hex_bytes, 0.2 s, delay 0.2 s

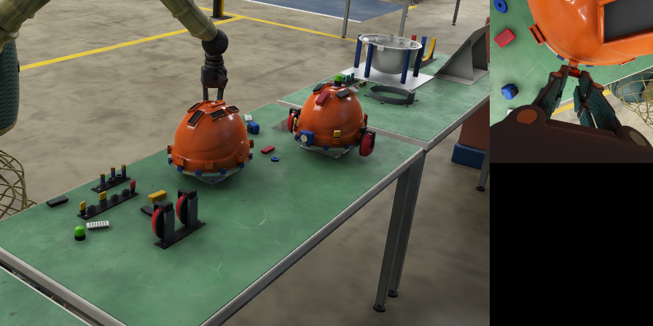R -71 716 1906, 0 100 0, -98 0 -19, 21. Base. Camera 875, 2 43 90, 100 -5 0

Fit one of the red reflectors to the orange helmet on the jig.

7F8806804800800800FFF800800800
